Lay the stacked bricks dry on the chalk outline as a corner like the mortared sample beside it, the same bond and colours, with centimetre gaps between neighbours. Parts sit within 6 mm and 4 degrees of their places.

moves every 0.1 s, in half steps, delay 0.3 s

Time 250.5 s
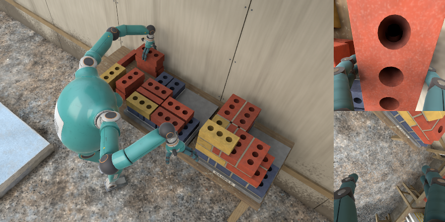C554 R528814401533593487594467501126t500425646i512574647m488574647e445790382 L477887670496600494562507578119t500568645i512432647m488432647e416813638

Li500504500m500504500
Lt500501500i500504500m500504500
Li500505500m500504500
Lm500505500
Li500505500m500505500
Li500505500m500505500
Li500505500m500505500
Li500505500m500505500
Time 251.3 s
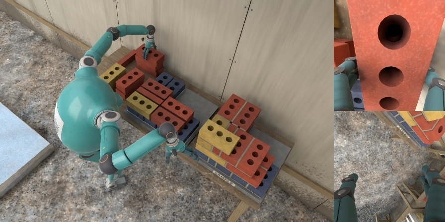C554 R528814401533593487594467501126t500425646i512574647m488574647e445790382 L477887670496600494562507578107t500567645i512443647m488443647e416813638

Lt500495500i500501500m500501500
Lt500481502i500510501m500510501
Lt500468501i500521500m500520500
L501498498t500460499i500530498m500530498
L501494498
L501490498t500460498i500532497m500532497
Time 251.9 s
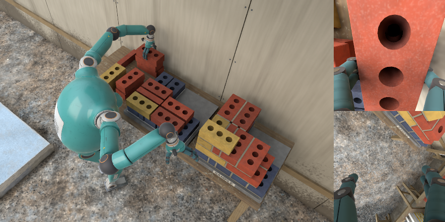C554 R528814401533593487594467501126t500425646i512574647m488574647e445790382 L477887670496600494562507578098t500563646i512447647m488447647e416813638

L500486497
L500482497
L501478498
L501474498
L501470498t500459497i500531497m500530497
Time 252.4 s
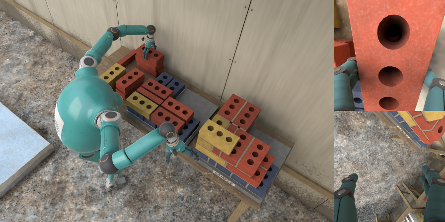C554 R528814401533593487594467501126t500425646i512574647m488574647e445790382 L477887670495600493562508578096t500562645i512448647m488448647e416813638

L503468500
L503470495
L507458490
L516456470
L528462449e506476495
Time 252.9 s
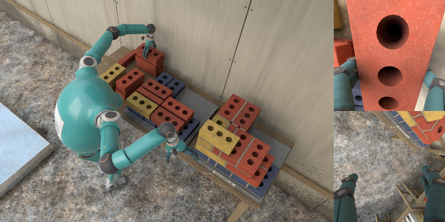C554 R528813401533593487594466501126t500425646i512574647m488574647e445790382 L477884670496600494562508578096t500561645i512447647m488448647e416812638

L539476427e516480491
L547480416e522484489
L550484408e529488486
L548484409e531486483
L547486411e535492481
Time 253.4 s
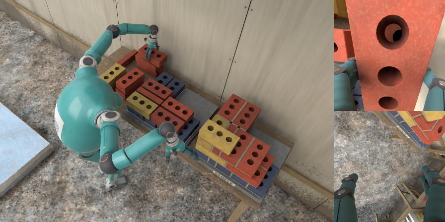C554 R528814401533593487594467501126t500425646i512574647m488574647e445790382 L484879658496600494562507578096t500561645i512447647m488447647e417808637

L549484412501498498500e540492477
L549484412e543492474
L548484409498500499500e545494470
L548484409e548496466
L547484411e548496463
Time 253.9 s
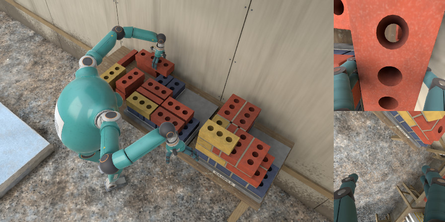C554 R528813401533593487594467501126t500425646i512574647m488574647e445790382 L498879634496600494561507579096t500561645i512447647m488447647e426806632

L543490420e546498462
L535498432e541504465
L525498454e527504475
L512496476e516500487
L502492494e505494496
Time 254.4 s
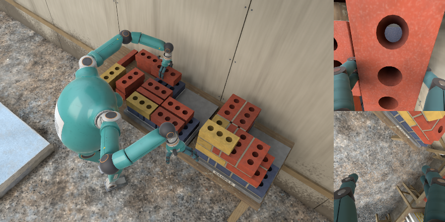C554 R528814401533593487594467501126t500425646i512574647m488574647e445790382 L511880611495600494561508579096t500561645i512447647m488447647e439807623

Le499496502
hold
hold
hold
hold
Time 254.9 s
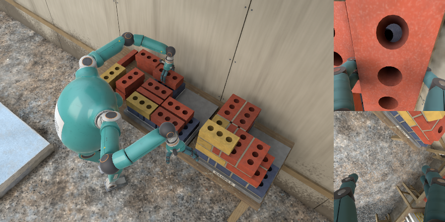C554 R528814401533593487594467501126t500425646i512574647m488574647e445790382 L513882607496600493561508579096t500560645i512447647m488447647e443809619

L498482499
hold
hold
L500484497
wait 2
L500494497501498498500
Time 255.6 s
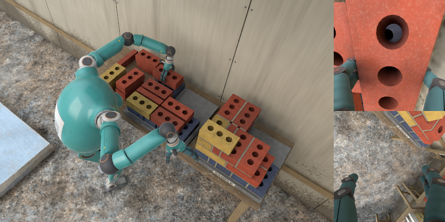C554 R528814401533593487594467501126t500425646i512574647m488574647e445790382 L513882607496600493561508579096t500560645i512447647m488447647e443808620

L500506497
L497524498
L498532499
L498528499
L500514500
L501498498
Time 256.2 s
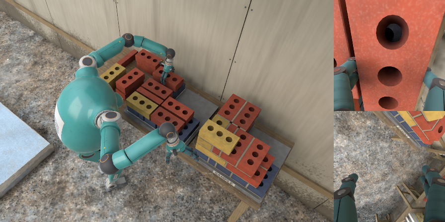C554 R528814401533593487594467501126t500425646i512574647m488574647e445790382 L513888606496600494560507579096t500560645i512447647m488447647e443811620

hold
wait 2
L497500498t500480501i500516500m500516500
Lt500499500i500500501m500500501
L497498498t500501500i500498500m500498500
Lt500502500i500497500m500497500
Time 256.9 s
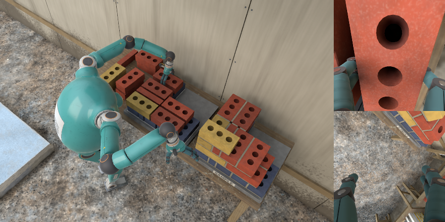C554 R528814401533593487594467501126t500425646i512574647m488574647e445790382 L513893606496600493560508579096t500561645i512447647m488447647e444815619

Lt500503500i500497500m500497500
Lt500505500i500493500m500492500
Lt500503501i500493500
Lt500500501
Lt500497500i500497499
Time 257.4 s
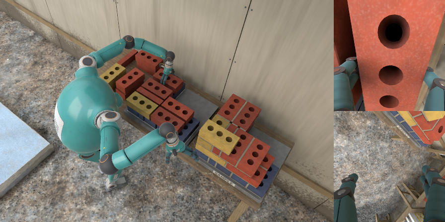C554 R528814401533593487594467501126t500425646i512574647m488574647e445790382 L513893606497600493560507579103t500565645i512444647m488444647e444814619

Lt500497500m500499499
L500490500t500497500e502488497
L500474500
L503462500496500502500
L502464501491500509500
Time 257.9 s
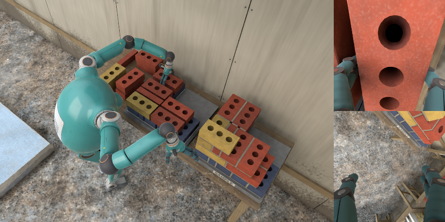C554 R528814401533593487594467501126t500425646i512574647m488574647e445790382 L513893606496600494560507579111t500565645i512437647m488438647e444815619

L501468498489502509500
L496480492489502509500
L492492487491500509500
L488496482t500498501
L487498484t500495501
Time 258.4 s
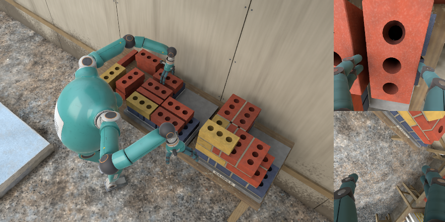C554 R528814401533593487594467501126t500425646i512574647m488574647e445789382 L513885606491599487560515578111t500565645i512437646m488437646e445812618

Lt500491502
L494500491t500488503
Lt500486504
Lt500485504
L496498492t500483504
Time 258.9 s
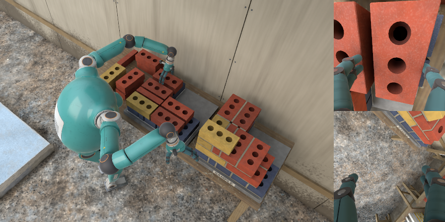C554 R528814401533593487594467501126t500425646i512574647m488574647e445789382 L511884604489598485560519578119t500573643i512437646m488437646e445811618

L495500489t500483504
L495500489t500482504
Lt500482503
L494500491t500482503
Lt500482503
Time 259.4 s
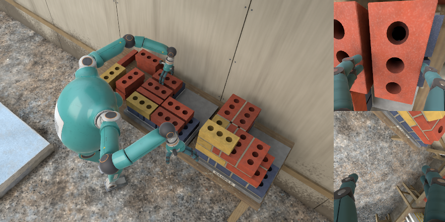C554 R528814401533593487594467501126t500425646i512574647m488574647e445789382 L511884603489598485560519578116t500570644i512437646m488437646e445811618

L494500491
L495500489
L495500489t500485502
L498498496
L507496507
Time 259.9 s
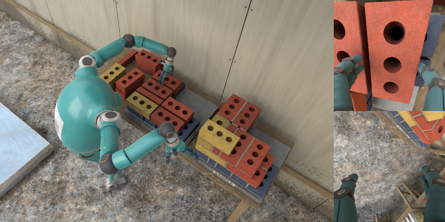C554 R528814401533593487594467501126t500425646i512574647m488574647e445789382 L511884603489598485560518578110t500564646i512437646m488437646e445811618

L509496511t500488501
Lt500492500
Lt500497500
L501500498t500501500
Lt500502500
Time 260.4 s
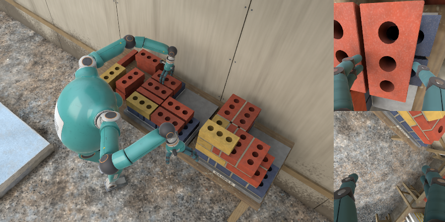C554 R528814401533593487594467501126t500425646i512574647m488574647e445789382 L512884605488598485560519578100t500555647i512437646m488437646e446812617

Lt500504500
Lt500505499
Lt500506499
L500502503t500506499
hold
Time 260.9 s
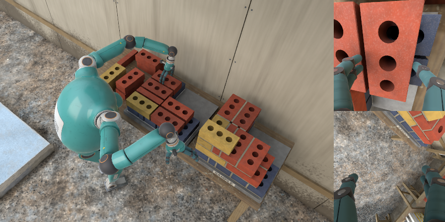C554 R528814400533593487594467501126t500425646i512574647m488574647e445789382 L512884604488598485560519578103t500557647i512437646m488437646e446812617

hold
L502500501
hold
L500498500t500504499i500497500m500497500
L500488500t500506499i500495500m500495500
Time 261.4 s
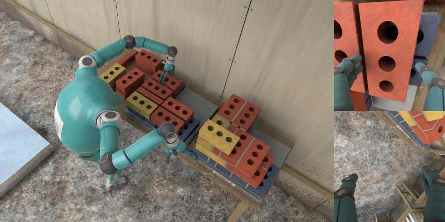C554 R528814401533593487594467501126t500425646i512574647m488574647e445789382 L512884605488598485560519578110t500564646i512437646m488437646e446812617

L498476503t500505500m500495500
L489470519
L478472538501500498500
L464482562502500497500
L453494582505500496500
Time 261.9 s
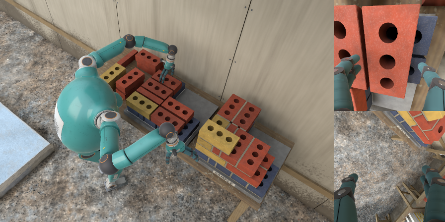C554 R528814400533593487594467501126t500425646i512574647m488574647e445789382 L512881606488598485560519578120t500569645i512432646m488432646e446811617

L448502593508500496500
L446502594509500494500
L446500594507500493500
L446500594506500495500
L446506594505500496500
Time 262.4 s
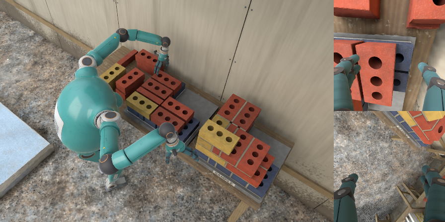C554 R528814401533593487594467501126t500425646i512574647m488574647e445789382 L501878626492599489560513579121t500570646i512432646m488432646e434807627

L446514594504500498500e455500522
L448520595
L449524594
L454524587503498500500
L458524578
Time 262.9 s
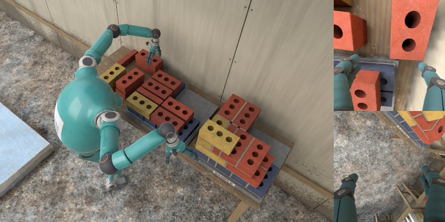C554 R528814401533593487594467501126t500425646i512574647m488574647e445790382 L486880652496600494561507579121t500570646i512432646m488432646e418806637

L471516553
L483508527500500500500
L495502511
hold
hold
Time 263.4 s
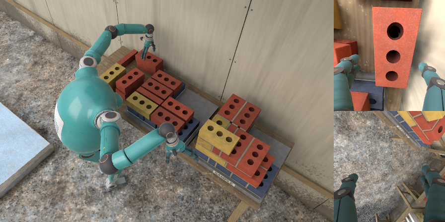C554 R528814401533593487594467501126t500425646i512574647m488574647e445790382 L475885671497600495560506580121t500570646i512432646m488432646e413811639

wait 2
L501508498
L504520498499502502500
L504538498
L501554498
L497562500
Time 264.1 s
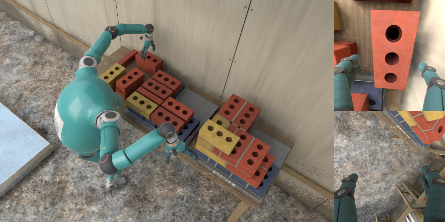C554 R528814401533593487594467501126t500425646i512574647m488574647e445790382 L475886672497600495560506580121t500570646i512432646m488432646e413812639

L499558502
L502542501
L501526498
L500512500
hold
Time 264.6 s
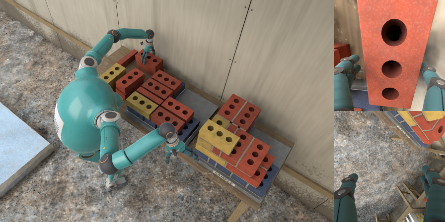C554 R528814401533593487594467501126t500425646i512574647m488574647e445790382 L475900672496600494561507579121t500570646i512432646m488432646e417819638

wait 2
Lt500495500i500506500m500506500
hold
Lt500495500
Lt500501500i500505500m500505500
Lt500503500i500505500m500505500
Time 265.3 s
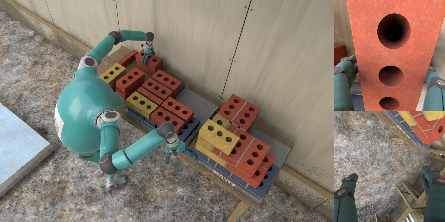C554 R528814401533593487594467501126t500425646i512574647m488574647e445790382 L475903672496600494561507579119t500569646i512433646m488433646e417822638

Li500505500m500505500
Li500506500m500506500
Li500506500m500506500
Li500506500m500506500
Li500506500m500506500
Li500501500m500506500
Lt500483502i500510501m500510501
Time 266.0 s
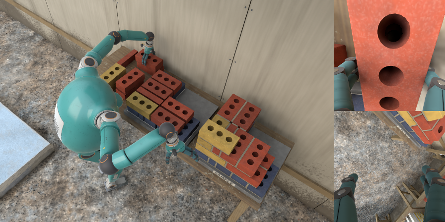C554 R528814401533593487594467501126t500425646i512574647m488574647e445790382 L475903672496600494561507579106t500568646i512445646m488445646e417822638

Lt500468502i500520500m500519500
Lt500458499i500530498m500529498
L500496500i500531498m500530498
L498492499t500461498i500533497m500533497
L498488499
L498484499t500461498
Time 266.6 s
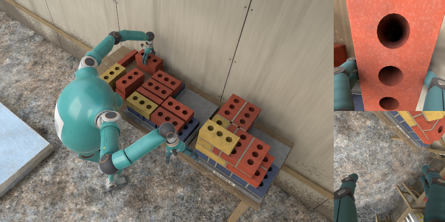C554 R528814401533593487594467501126t500425646i512574647m488574647e445790382 L475904672496600494561508579097t500562646i512448646m488448646e418822638

L500480500
L500476500
L502472501t500460498i500531497m500531497
L503470500
L503468500
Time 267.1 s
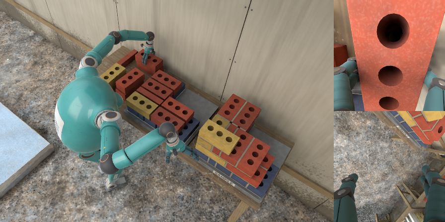C554 R528814401533593487594467501126t500425646i512574647m488574647e445790382 L475903672495600493561509579096t500562646i512448647m488448647e418821638

L501454498
L500446500
L501446498
L500448497
L501440498
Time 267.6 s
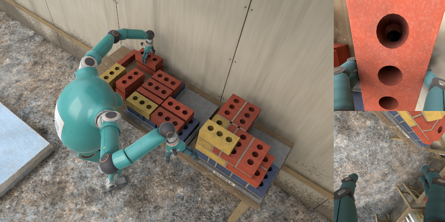C554 R528813401533593487594467501126t500425646i512574647m488574647e445790382 L475899672495600494561508579096t500561646i512448647m488448647e416819639

L501438498
L501438498e496472499
L500438497e496470499
L500436497e496470499
L500438497e498474499
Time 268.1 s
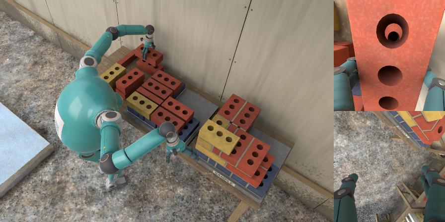C554 R528813401533593487594467501126t500425646i512574647m488574647e445790382 L475887672496600494561507579096t500561646i512448647m488448647e414813639

L501440498e497478498
L503446495e500480497
L506454487501504498500e501482498
L513464475501514498500e504482498
L524472456501524498500e509484497
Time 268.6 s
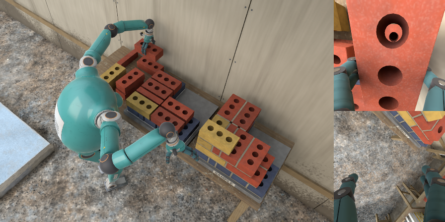C554 R528814401533593487594467501126t500425646i512574647m488574647e445790382 L475874672496600494561508579096t500561646i512448647m488448647e413807639

L533482442500532500500e515490493
L537482436500536500500e521488490
L539484434501536498500e521490490
L539484434501538498500e522492489
L539482434501538498500e526492487
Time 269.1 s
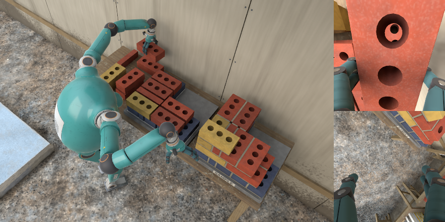C554 R528814401533593487594467501126t500425646i512574647m488574647e445790382 L480870664495600495573507568096t500561646i512448647m488448647e414804638

L537484433500536500500e530492485
L537484433500536500500e531492483
L539486434501538498500e533494481
L539482434500538497500e534494480
L539482434500536497500e535494478
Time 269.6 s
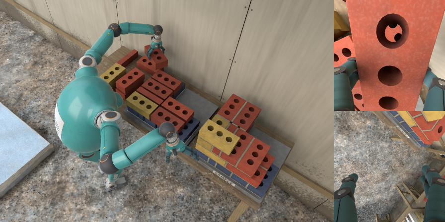C554 R528814401533593487594467501126t500425646i512574647m488574647e445790382 L490869647493600497592507539096t500561646i512448647m488448647e421803635

L536486435501536498500e538498477
L537484436501536498500e540498474
L537484433500536500500e541498470
L536484435501538498500e542494468
L537482436500538497500e540496467
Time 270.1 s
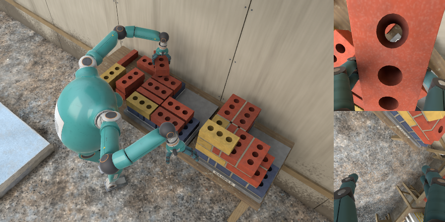C554 R528814401533593487594467501126t500425646i512574647m488574647e445790382 L501870629493600500600507504096t500561646i512448647m488448647e431803629

L537482436500536497500e540496464
L536484435501536498500e539498461
L536486435501536498500e541500458
L536486438501536498500e538500456
L533490442500532497500e536502459
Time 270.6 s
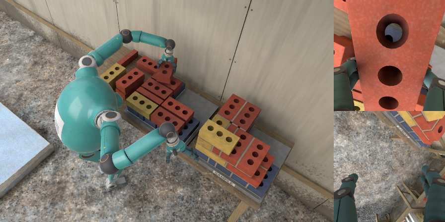C554 R528814401533593487594467501126t500425646i512574647m488574647e445790382 L511869612493600502595507469096t500561646i512448647m488448647e442804620

L525492454498524499500e526502467
L514494473500516500500e515500479
L505490489501508498500e506496492
Le501494498
hold
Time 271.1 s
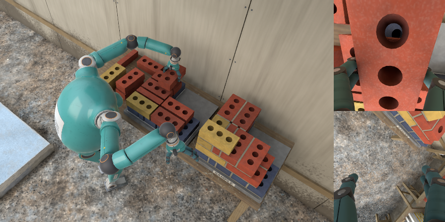C554 R528814401533593487594467501126t500425646i512574647m488574647e445790382 L521871596494600504581507442096t500561646i512448647m488448647e451806609

hold
hold
hold
L498482496
L496480495
